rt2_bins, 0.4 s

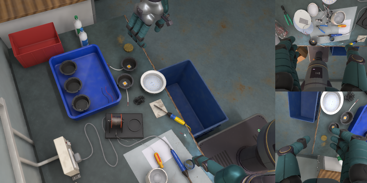R 532 -797 996, -2 1 -100, 97 22 -1, 87, tips 0 -62 232, 37 54 234, 0 54 234, -37 54 234. L 650 -59 1068, 0 0 -100, 0 -100 0, 202, tips 0 120 232, 37 -117 234, 0 -117 234, -37 -117 234. Camera 950 -197 1867, -25 -35 -90, -90 42 8

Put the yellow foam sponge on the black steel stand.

0 144 93 101 128 127 84 148 128 124 129 128 134 129 128 134 129 128 134 129 128 128 128 128 128 128 0 128 128 128 128 128 128 128 128 128 128 128 128
